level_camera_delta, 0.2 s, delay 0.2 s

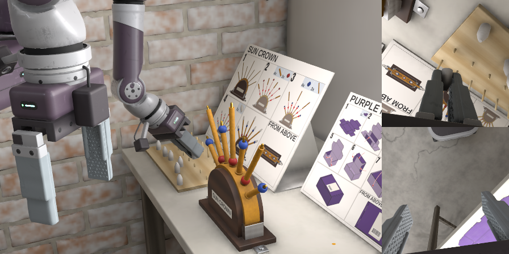R -138 243 503, 0 100 0, 38 0 92, 94. L -15 467 1141, 61 77 20, -61 30 73, 13. Base. Camera 1317, -2 34 94, 100 5 0

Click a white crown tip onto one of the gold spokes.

R500500500500500500500 L509464493474515481494 B500500500
